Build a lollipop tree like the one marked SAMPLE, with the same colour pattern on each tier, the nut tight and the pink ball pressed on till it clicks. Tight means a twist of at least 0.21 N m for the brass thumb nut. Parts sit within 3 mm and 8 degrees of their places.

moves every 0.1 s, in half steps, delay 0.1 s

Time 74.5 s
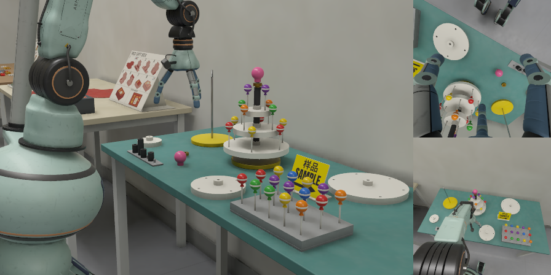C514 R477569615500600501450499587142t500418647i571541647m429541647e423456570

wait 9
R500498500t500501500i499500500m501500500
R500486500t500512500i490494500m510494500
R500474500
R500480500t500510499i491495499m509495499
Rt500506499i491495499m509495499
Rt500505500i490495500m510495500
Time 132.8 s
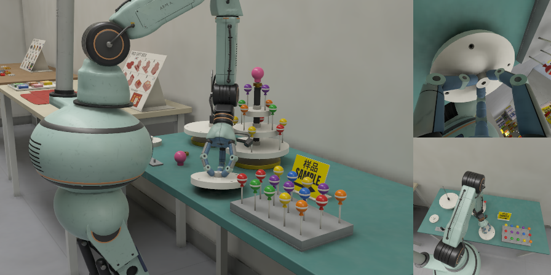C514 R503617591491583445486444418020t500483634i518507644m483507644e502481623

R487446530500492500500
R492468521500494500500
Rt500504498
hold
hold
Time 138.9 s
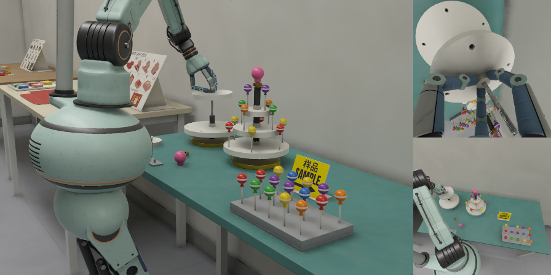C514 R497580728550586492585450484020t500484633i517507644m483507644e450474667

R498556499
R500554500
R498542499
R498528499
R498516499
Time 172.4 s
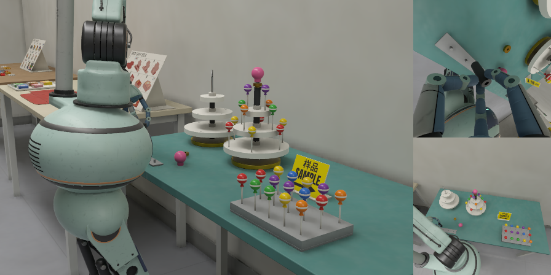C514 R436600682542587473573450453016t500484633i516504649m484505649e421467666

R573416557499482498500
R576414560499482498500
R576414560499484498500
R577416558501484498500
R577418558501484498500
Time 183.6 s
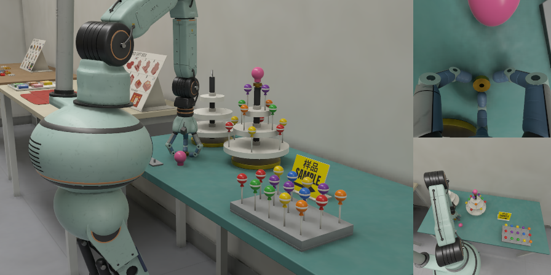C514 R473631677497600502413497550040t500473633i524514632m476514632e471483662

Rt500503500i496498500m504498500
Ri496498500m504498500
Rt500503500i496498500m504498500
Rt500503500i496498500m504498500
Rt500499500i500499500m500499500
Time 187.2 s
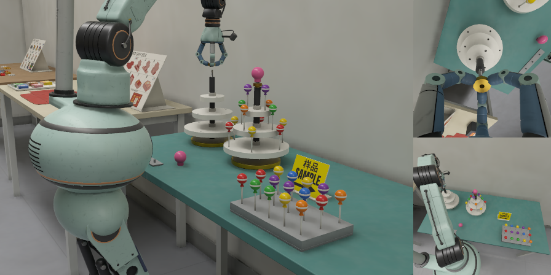C514 R497555728497600498416497446024t500480632i517509631m483510632e461467656

R502508507499500502500
R501510504
R500510500
R500510500
R500510500
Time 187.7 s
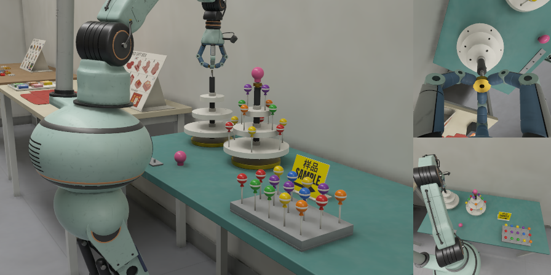C514 R497558729496600498416496446024t500480632i517509631m483510632e462469657

R500512500
R500512500
R500498500
Ri494498498m508495495
hold
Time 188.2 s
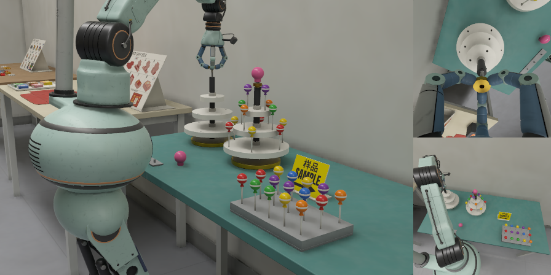C514 R497558729496600498416496446024t500480632i517509631m483510631e462469657

hold
hold
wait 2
R500502500
R500504500
hold
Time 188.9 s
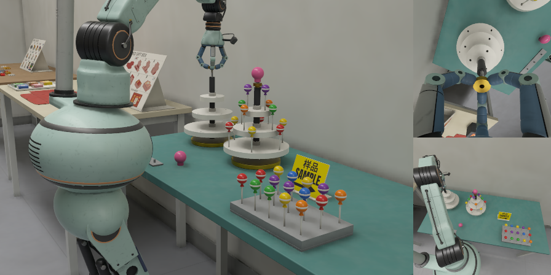C514 R497558729496600498416496446024t500480632i517510631m483509631e462469657

hold
hold
R500502500
R501500498
R502500501
R500498500t500503499m507496496
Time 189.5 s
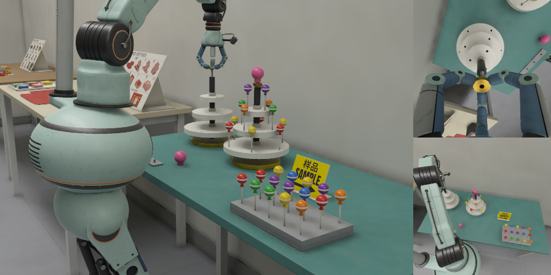C514 R497558729496600498416496446024t500480632i517510631m483509631e462469657

R499498498t500502499i496499499m505497497
R498500499
R498502499
R498504499i495498498
R500504500
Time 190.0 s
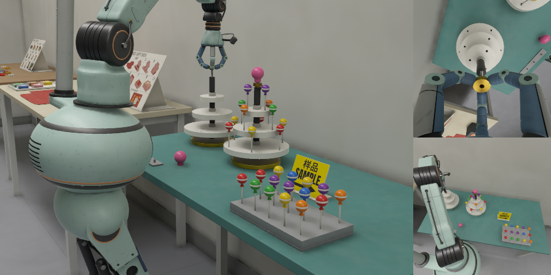C514 R497558729496600498416496446025t500479632i517510632m483509631e462469657

Rt500504498i494498497m507496496
R499502502t500505498i493497496m508496495
R499500504m508495495
R499500504
R501498504
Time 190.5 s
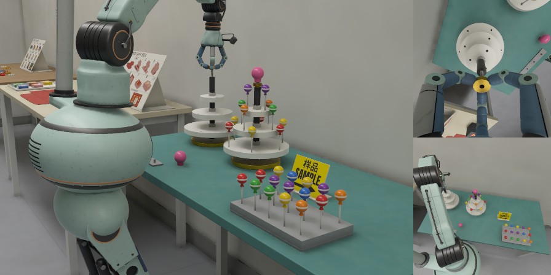C514 R497558729496600498416496446024t500479632i517510631m483509631e462469657

R503496503
R504500499
R502504499
R500504500
R500504500t500504498i495498498m507496496
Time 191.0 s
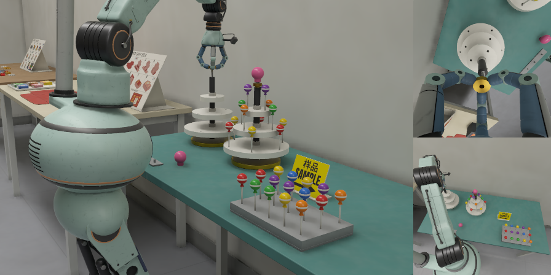C514 R497558729496600498416496446024t500479632i517509631m482509631e462469657

R498504499
R498504499i494497498m508496496
Rt500505498i494497497m508496495
R501500498
hold
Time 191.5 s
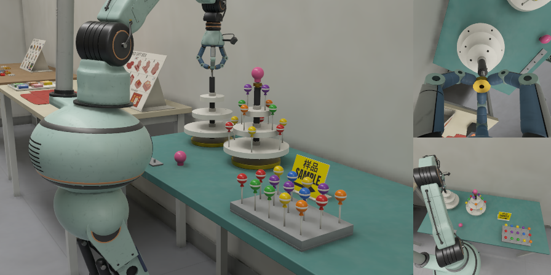C514 R497558729496600498416496446024t500479632i517509631m483509631e462469657

R502500499
R501498496
R501500496
R501502498
hold
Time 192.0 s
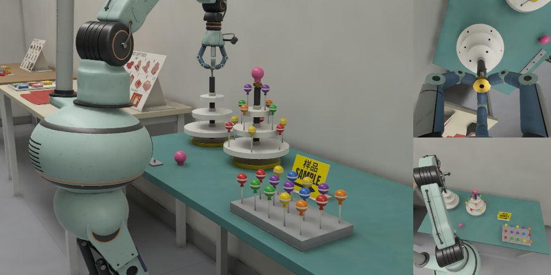C514 R497558729496600498416496446024t500479632i517509631m483509631e462469657

R500504500
hold
hold
R499502502
hold
R500504500
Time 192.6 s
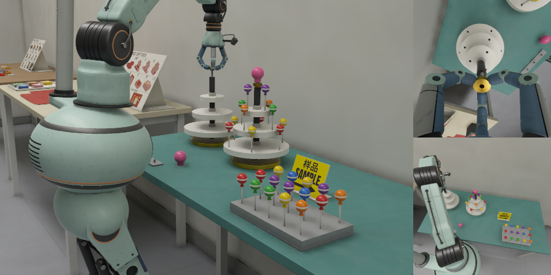C514 R497559729496600498416496446024t500480632i517509631m483510631e463469657

R500504500
R500504500
hold
R500504500
hold
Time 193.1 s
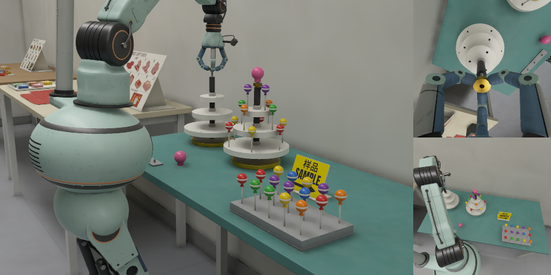C514 R497560729496600498416496446024t500480632i517509631m483510631e463469657

R500504500
R500504500
R500504500
R500504500
R500504500
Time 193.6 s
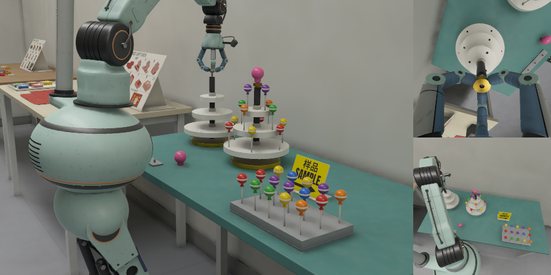C514 R497561729496600498416496446024t500480632i517509631m483510631e463470657

R500504500t500505497i492498497m507495497
R500504500
R500504500
R500504500
R500504500
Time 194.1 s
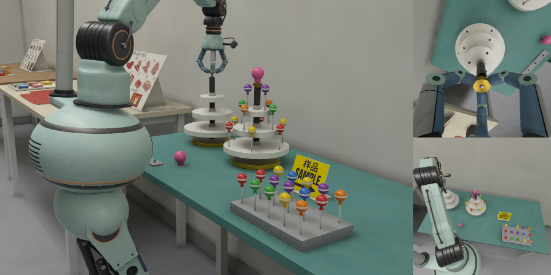C514 R497562729496600498416496446024t500480632i516510632m482509632e463470658

R499504502
R499504502i493496496m508495495
R500504500
R500504500
hold
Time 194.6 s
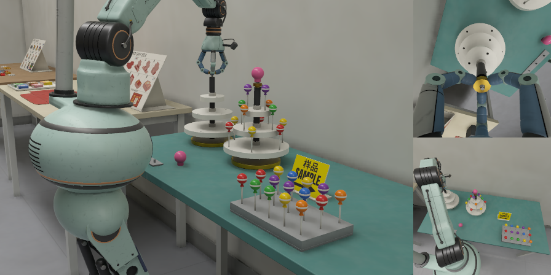C514 R497563729496600498416496446024t500480632i517510632m482509632e463470658

R500502500
R500504500
hold
R499502502
R500504500
R500506500
hold
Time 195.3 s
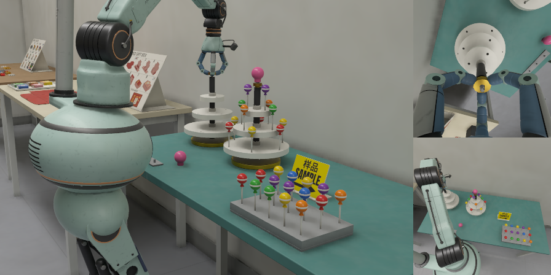C514 R497564728496600498416496446024t500480632i517510632m482509632e463470658

R500506500
hold
hold
hold
R500504500
R500500500t500504498m508496496
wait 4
R500502500503502497500
R499502502504504493500t500506497i490495493m511495493
R500502500502514494500t500507497m512494493
R502502501501530498500
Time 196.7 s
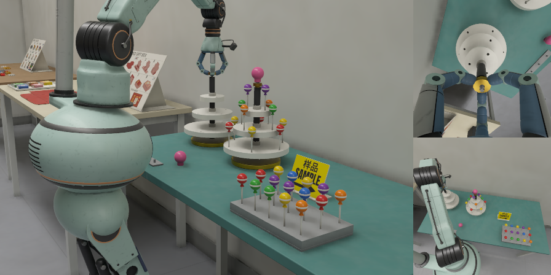C514 R497564728499600500415499448024t500480632i517509631m483509631e462469657

R502500501501562498500
R502500501501592498500
R502500501500606500500
R502502501500608500500
R502502501500610500500
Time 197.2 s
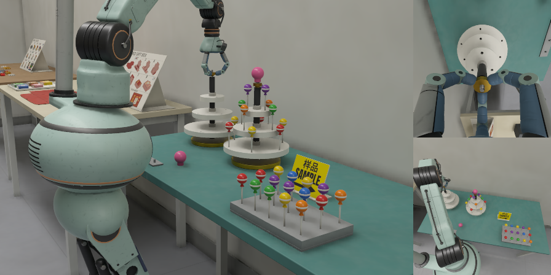C514 R497564728500600500401500511023t500480632i517509631m483510631e462469657

R500500500500610500500
R502502501501610498500
R502502501501610498500
R501500498500608500500t500506496i488496493m509492493
R502500499500608500500
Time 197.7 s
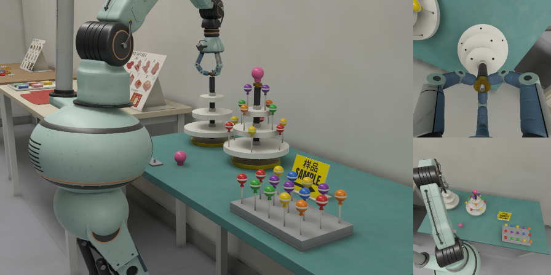C514 R497564729501600500459500591023t500480632i518509631m484510631e462469657

R502502499500610500500
R501500498502610499500
R501500498502610499500
R501500498500608500500
R501500498500610500500
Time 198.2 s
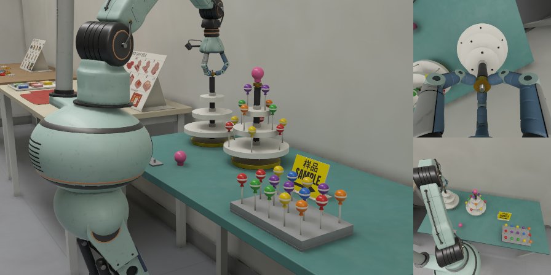C514 R497564729501600500558499582023t500480631i517509631m483509631e462468657

R501500498500604500500
R501500498502578501500
R501500498502550501500
R501500498500540500500
R501500498500536500500
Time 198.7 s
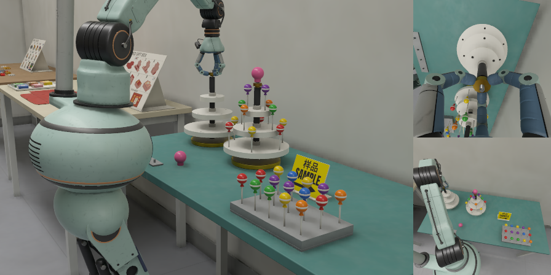C514 R497564729500600500599500514023t500480631i517509631m483509631e462469657

R501500498501536498500
R501500498501540498500
R501500498500566500500
R501500498500590500500i488497494m510494494
R500500500500574500500
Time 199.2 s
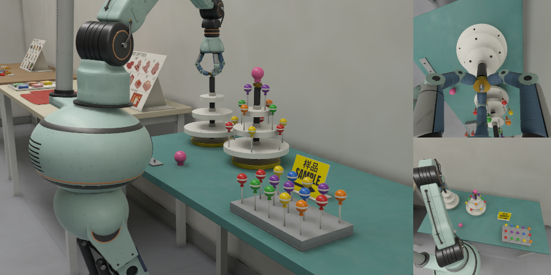C514 R497565729500600500595500469023t500480631i517509631m483509631e462469657

R498500499500550500500
R501500498500540500500
R500500500501536498500
R500500500501536498500
R498500499500536500500
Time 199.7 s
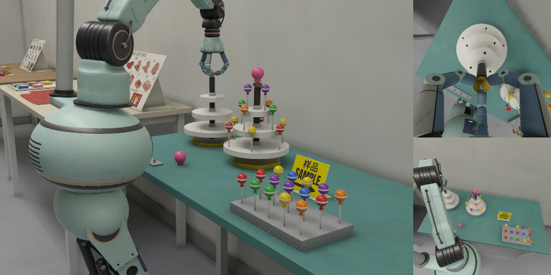C514 R497565729500600500567500426023t500480631i517509631m483509631e462469657

R500500500500536500500
R500500500500536500500
R500500500500534500500
R500500500500536500500
R500500500501536498500
